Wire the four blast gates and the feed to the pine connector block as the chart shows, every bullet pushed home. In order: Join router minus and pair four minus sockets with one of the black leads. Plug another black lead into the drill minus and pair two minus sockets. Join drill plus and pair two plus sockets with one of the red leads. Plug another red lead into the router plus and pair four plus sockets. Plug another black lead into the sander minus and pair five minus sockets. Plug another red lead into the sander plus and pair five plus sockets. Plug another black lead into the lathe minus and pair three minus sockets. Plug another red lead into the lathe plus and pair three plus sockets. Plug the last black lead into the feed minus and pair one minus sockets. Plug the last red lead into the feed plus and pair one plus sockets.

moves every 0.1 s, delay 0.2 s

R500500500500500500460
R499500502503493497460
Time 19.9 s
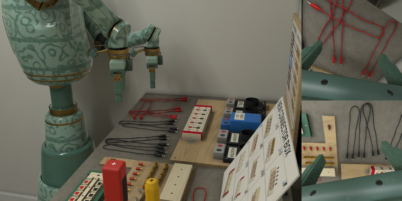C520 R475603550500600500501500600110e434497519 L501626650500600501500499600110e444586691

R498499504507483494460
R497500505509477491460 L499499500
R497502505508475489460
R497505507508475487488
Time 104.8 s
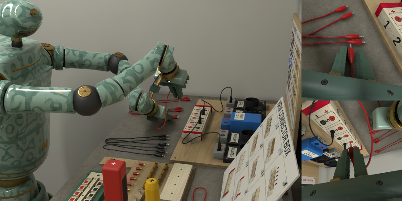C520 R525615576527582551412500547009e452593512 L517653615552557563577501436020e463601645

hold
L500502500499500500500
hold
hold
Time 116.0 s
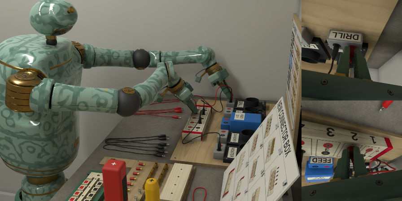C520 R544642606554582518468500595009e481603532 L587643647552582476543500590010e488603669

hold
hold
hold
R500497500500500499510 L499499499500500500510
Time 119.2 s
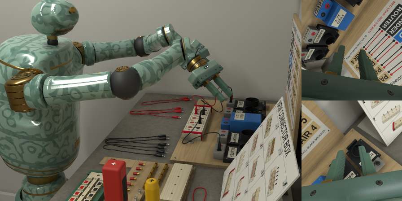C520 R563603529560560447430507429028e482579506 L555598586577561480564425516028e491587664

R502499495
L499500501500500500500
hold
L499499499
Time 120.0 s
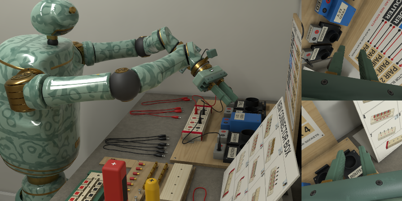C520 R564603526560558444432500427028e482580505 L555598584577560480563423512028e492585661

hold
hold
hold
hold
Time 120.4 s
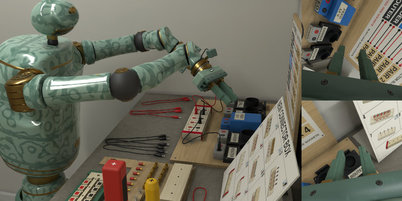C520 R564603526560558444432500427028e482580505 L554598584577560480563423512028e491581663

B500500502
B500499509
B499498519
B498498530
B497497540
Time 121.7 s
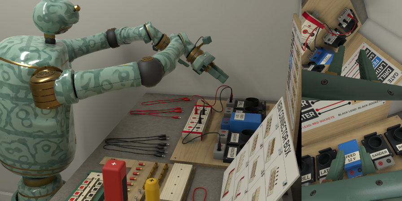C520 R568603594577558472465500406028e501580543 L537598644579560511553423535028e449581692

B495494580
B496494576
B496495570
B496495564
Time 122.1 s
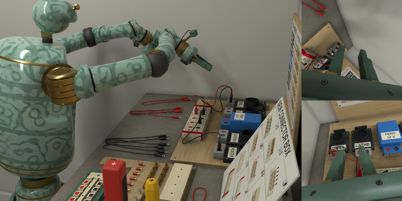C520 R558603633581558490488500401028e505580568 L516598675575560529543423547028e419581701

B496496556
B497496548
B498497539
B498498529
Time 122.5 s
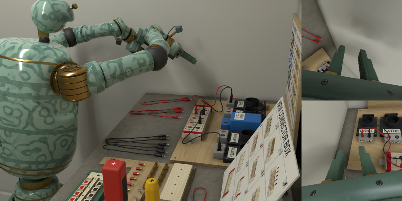C520 R544603662582557505507500400028e504580586 L495598695568560543534423554028e397581703

L500500500 B499499518
hold
hold
hold
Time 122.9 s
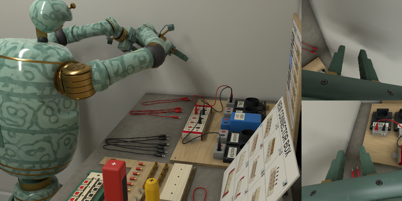C520 R540603669581557509511500401028e502580593 L489598700566560546531423556028e389581703

hold
hold
hold
R500501499 L499501499501502501500
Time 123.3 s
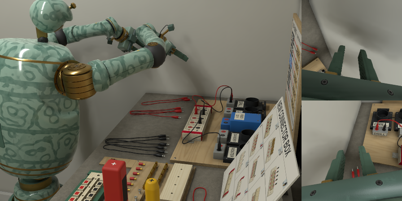C520 R540603669581558509511500401028e503580592 L490598700566560546532423556028e389581703

R499509500 L497506498507510505500
R498519501 L495513497514519510500
R498524501 L494517497518523512500
R498524501 L494517497518524512500
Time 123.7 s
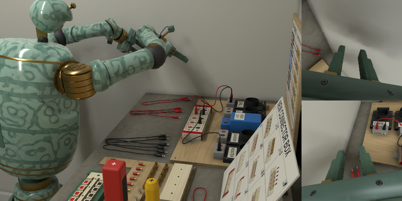C520 R540609669581558509511500401028e503582592 L488602699568560542548420537028e387582704

R499523500 L494516496518524511500
R498523501 L494516496519524511500
R499524500 L494517496520525510500
R499524500 L494517495520525509500
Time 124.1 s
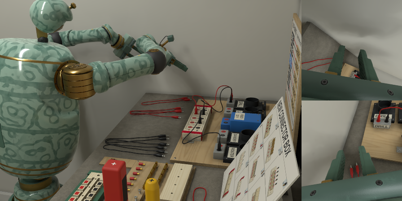C520 R539618669581557509511500401028e503587593 L486608698572560535565424500028e381586706

R499524500 L493517496520524509500
R498523501 L494516496520524508500
R498524500 L494516497520525507500
R499524500 L493517497521524507500
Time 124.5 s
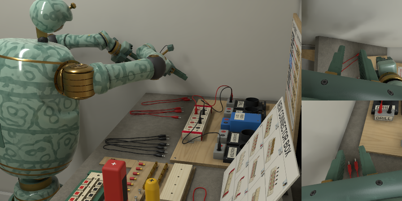C520 R539628670581558509511500401028e502593593 L484616697576560527565439455028e375589707

R499524500 L494516496522524506500
R499523499500499500500 L494516496522524506500
R499521499 L494517496521524505500
R500518499 L494517496521524504500e489500501
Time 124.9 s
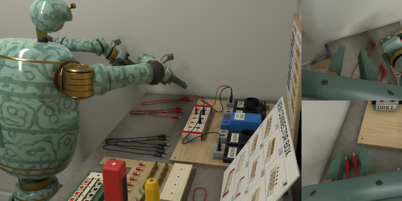C520 R539639670581557509511500401028e501598594 L482623695579559519546465418028e370591708

R500514500 L494516496522524503500
R499512500e498502502 L494514497521522503500
L496509498513514502500
hold
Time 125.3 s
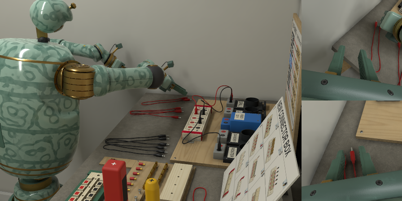C520 R539646670581557509512500401028e500601594 L479630694581558510515496401028e366591709

R500500499
hold
R501501500500500500492
R505506500
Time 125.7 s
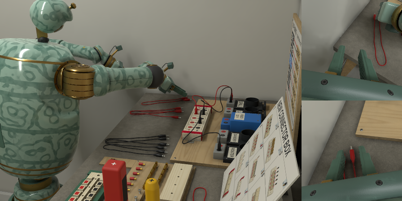C520 R539647670581557509512500401028e500601594 L479631694581558509511500401028e365591709

R508512501500501500500
R507514501
R503511501
R501508500
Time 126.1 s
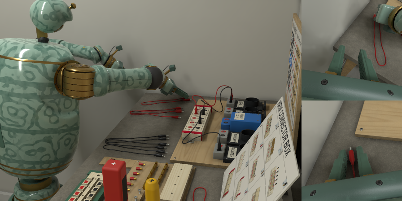C520 R542651670581558509511500401020e499603595 L479631694581558509511500401028e365591709

R500506499
R500503499 L499500499
hold
hold
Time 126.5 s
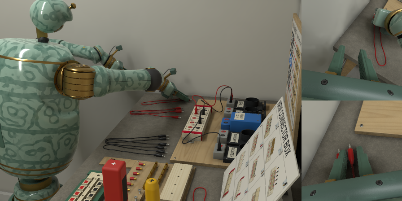C520 R542653670582557509511500401020e498604595 L479631694581558509511500401028e365591709

hold
R500501501
R499500502500500501480
hold
hold
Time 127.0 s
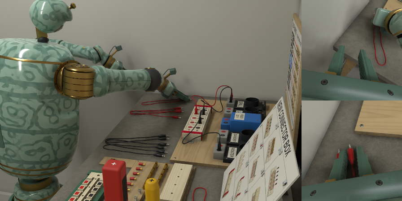C520 R542653671581557509511500401010e498605596 L479631694581558509511500401028e365591709

hold
R500497500
R500486500503501501500
R500473499507503502500
R500471496515508506500
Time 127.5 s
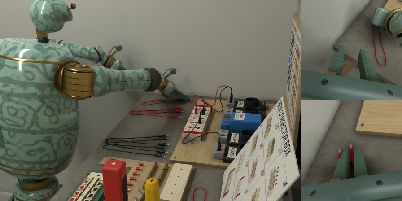C520 R542653671581558509511501401010e499603595 L479631694581558509511500401028e365591709

R499474495522512509500
R499480493525515511500
R499483491525515512500e514494483
R498486489524515513500
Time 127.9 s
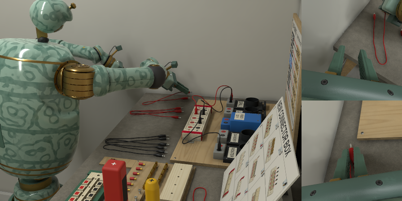C520 R541640669577563515493531405010e504600589 L479631694581558509511500401028e365591709

R498488488523516513500 L502499499
R498491487523517513500 L512502496501498500500
R498492487523517513500 L524504494501497500500
R498493485522517514500 L533506492500496500500
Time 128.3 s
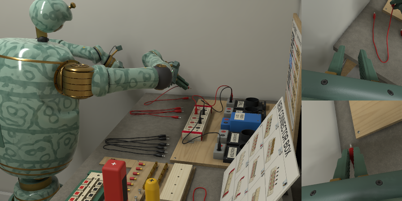C520 R540636665570568521469556423010e510599581 L480631694581558509511500401028e367592709

R498494485521517515500 L536505491500496500500
R498494485521518516500 L537505490500495500500
R497495485520518516500e509501480 L537505490500495500500
R497496484519518516500 L537505490500495500500
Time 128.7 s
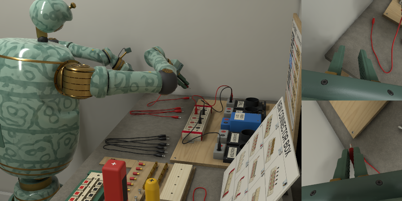C520 R539633659563573528441568456010e514602572 L494634690580558514517500401028e384594705

R497496484518519516500 L537505491501495500500
R497497483518520517500 L538505491501495499500
R497496483518520518500 L538506490501496499500
R497497483516519518500 L537506490500496500500
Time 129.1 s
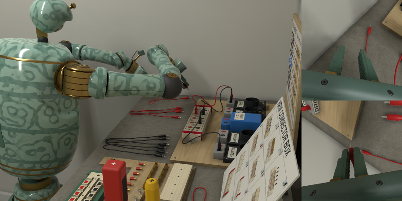C520 R538631653555577534419559496010e516603563 L510636685579558519524500403028e400597697

R497496484515519518500 L536507491500495500500
R497496484515520519500 L536508491500495499500
R497496484515520519500 L535508491501496499500
R497495484514520519500 L530507492501496499500
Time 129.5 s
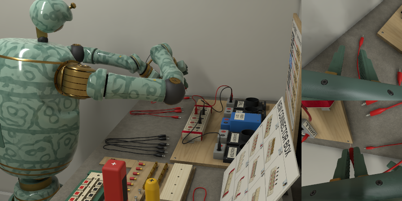C520 R536630646545580539412533533010e518604553 L526640681578558524530500405028e415599684

R497494486512519519500 L523506494
R498495492507512512500 L512503497500498499500
R499498497
hold
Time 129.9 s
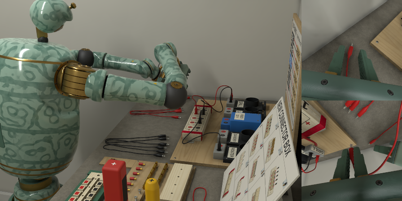C520 R535628639536582545421501561010e519604546 L537643677577558528534500406028e424601671

hold
hold
hold
hold
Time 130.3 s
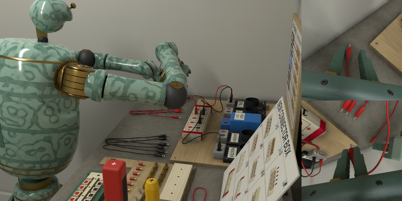C520 R535628639535582545421500562010e519604546 L537643677577557529535500406028e424601671

hold
hold
hold
hold
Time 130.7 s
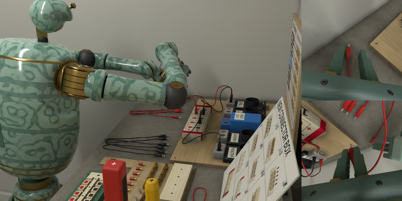C520 R535628639535582545421500562010e519604546 L537643677577557529535500406028e424601671

L501501500500501500497
L508512504500505501500
L514522508500509500500
L511520507500507499500
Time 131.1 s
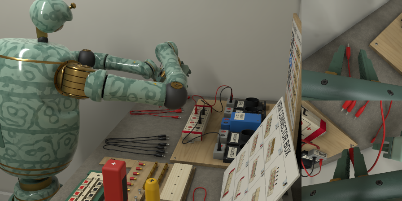C520 R535627639535582545421500562010e519604546 L538644678577558527534500406028e425602669

L505513504
L501509501
L500507499
hold
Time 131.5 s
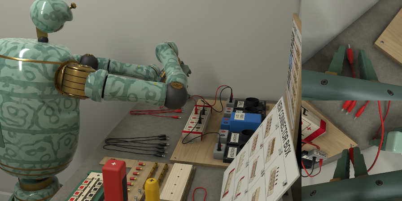C520 R535627639535582545421500562010e519604546 L542652680579558521526500403025e428606662

hold
hold
hold
hold
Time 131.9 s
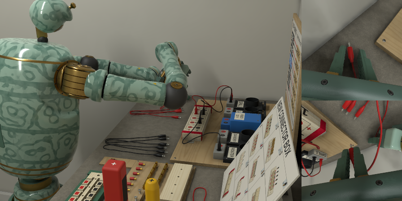C520 R535627639535582545421500562010e519604546 L542653680579557521526500403025e428606662

hold
hold
hold
hold
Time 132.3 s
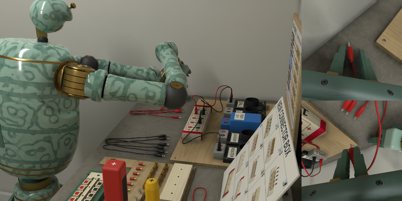C520 R535627639535582545421500562010e519604546 L542653680579557521526500403025e428606662

hold
L499501501
L499500502500500500475
hold
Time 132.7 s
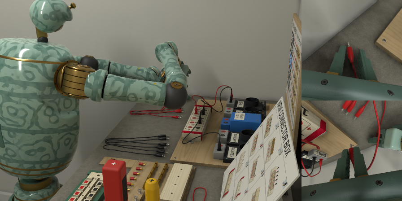C520 R535627639535582545421500562010e519604546 L542653680579557521526500403025e428606662

hold
hold
L500498499
R500495500 L500487499
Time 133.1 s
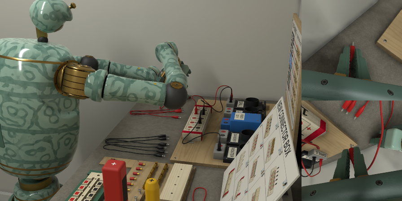C520 R535627639535582545421500562010e519604546 L542653680579557521526500403009e428606662

R499491500 L500473500
R499488500 L499462500
R499488500 L499456499
R500489499 L499453500
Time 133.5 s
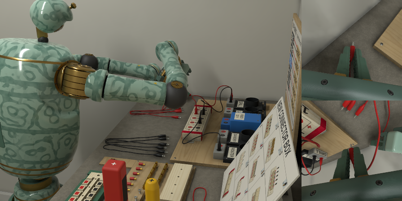C520 R535625639535582545421500562010e519602546 L542646680579557522526500404009e427602666

R499489499 L500453500
R499489500 L500457500e500475504
R499490500 L500462499
R500494500 L499478500
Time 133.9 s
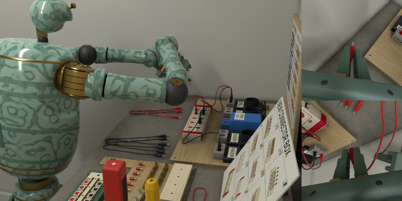C520 R535621639535582545421500562010e519600547 L542626680579557521526500403009e426592670

R500497500
hold
hold
hold
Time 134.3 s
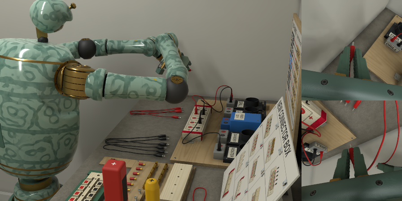C520 R535619639535582545421500562010e519599548 L542619680579557521526500403009e426588670

hold
hold
B500500497
B499501490
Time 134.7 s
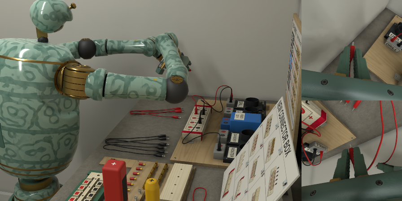C520 R535619639535582545421500562010e519599548 L542619680579557521526500403009e426589670

B498502479
B497502468
B497503458
B496504448
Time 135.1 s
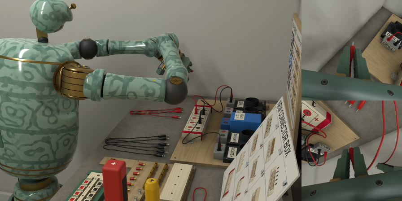C520 R537619633537582543424500565010e517599540 L546619673580557518522500402009e431589668

B496504440
B495504433
B494505428
B494506423
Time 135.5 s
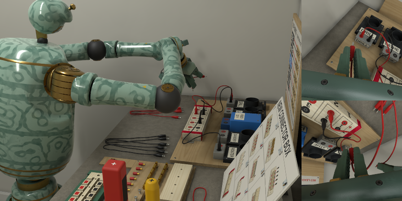C520 R543618607544582537436500576010e507599517 L558619646582557505506500400009e444588658

B494506421
B494506420
B494506420
B494505422
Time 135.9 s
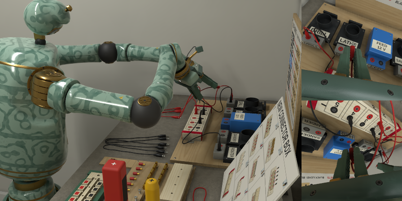C520 R544619570551582526455500589010e488599490 L567619604581557486483500401009e459589641

B495505426
B495505430
B495505438
B496504446
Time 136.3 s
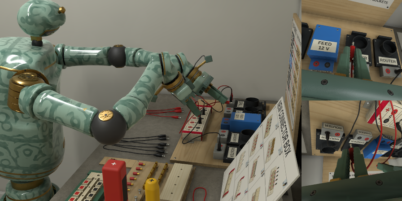C520 R536619533555582514476500597010e464599469 L566619561575557468461500408009e470589622

B497503454
B497502463
B498502474
B499501485
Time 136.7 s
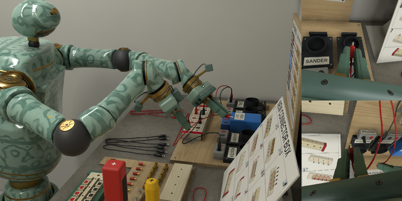C520 R526619510557582505491500600010e446599458 L560619533570557457447500415009e474589610

hold
hold
hold
hold
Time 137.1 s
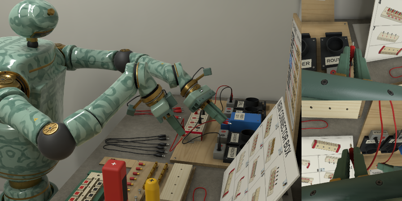C520 R523619505557582503495500600010e443599457 L558619526568557454444500417009e475589607

R500499501 L499499502499499501500
R506500507500501500500 L495500511491493507500
R512501514 L491501521483486514500
R515500518500502500500 L490501527480483518500
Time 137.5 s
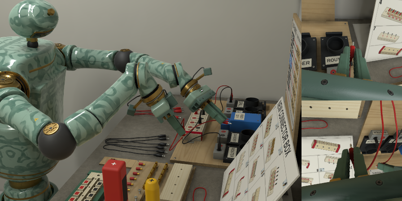C520 R524619506557582503496500600010e444599458 L557619528567558454448493415010e476589610

R516500518 L489501528479481519500
R515499517500502499500 L488500528480481519500
R515499517 L487500529480481519500
R515499518499501499500 L487500529481480519500
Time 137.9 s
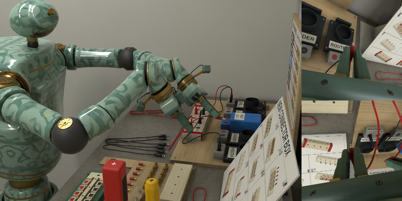C520 R531619513557582501498500600010e451599466 L554619539563562454478457412010e479590625

R516499517499502500500 L488500529481480519500
R515499517500502500500 L488500529481480519500
R515499517 L488500529481479520500e497498529
R515499517500501499500 L488500529483479519500
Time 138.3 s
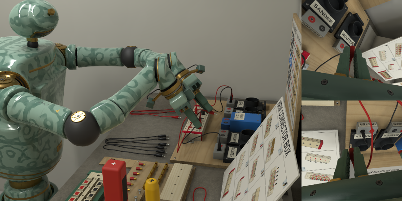C520 R539619521556583499501500600010e457598475 L549619554558567454523432430010e479591638

R516499518500502499500 L488500528483479519500
R515500518500502499500 L488500528483478519500
R515501518500502499500 L489501527483477519500
R515502517500502499500 L489501526484477519500
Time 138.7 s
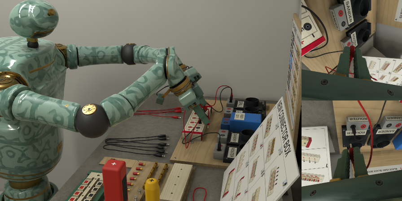C520 R546619527556583498503500600010e462597484 L545619564554571454556430457010e477591650

R515503517500502499500 L489502525484477519500
R515505516500502499500 L490502525485477519500
R514507515500502499500 L490503524485477519500
R510512512500502499500 L491503522486477519500
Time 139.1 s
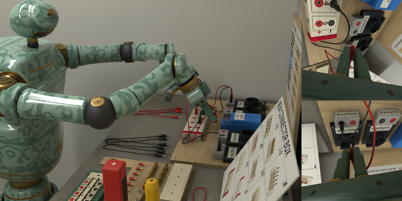C520 R553621534557582496506501600010e465596495 L542620575548575455583444496010e475591659

R506516508500502499500 L492504520486476518500
R503517503 L492505517487476518500
R500515501 L493507515487476518500
R499514500 L495509511488475518500
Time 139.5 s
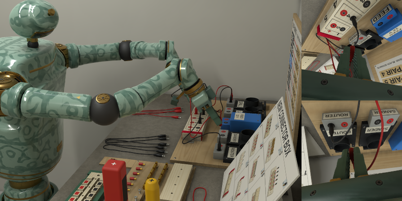C520 R557628537557582495509501600010e466597501 L538622584543579455589472535009e472591665

R499513500 L496512508489477517500
R499512499 L498519504493485511500
R499511500 L498526501497493505500
R499509500 L499527500
